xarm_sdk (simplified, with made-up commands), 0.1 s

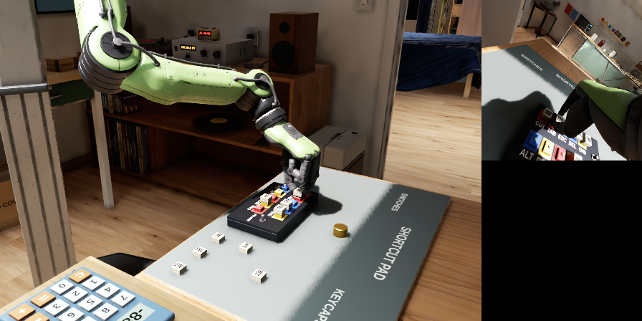R 373 -502 60, -2 -8 -100, 50 -86 6, 6, tips 15 31 124, 16 59 126, 7 45 64, -11 42 58. Base. Camera -91 -1170 445, 41 83 -37, 90 -44 0
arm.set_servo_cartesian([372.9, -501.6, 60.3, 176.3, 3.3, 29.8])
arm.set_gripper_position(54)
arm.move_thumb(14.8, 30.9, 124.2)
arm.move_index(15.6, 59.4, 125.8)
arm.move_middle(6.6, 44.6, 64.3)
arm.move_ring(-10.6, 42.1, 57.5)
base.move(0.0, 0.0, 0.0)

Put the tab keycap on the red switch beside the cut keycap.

arm.set_servo_cartesian([372.5, -501.4, 58.6, 176.4, 3.4, 29.8])
arm.set_gripper_position(0)
arm.move_thumb(15.3, 38.8, 122.1)
arm.move_index(16.7, 51.4, 122.8)
arm.move_middle(6.5, 44.6, 64.1)
arm.move_ring(-10.7, 42.1, 57.4)
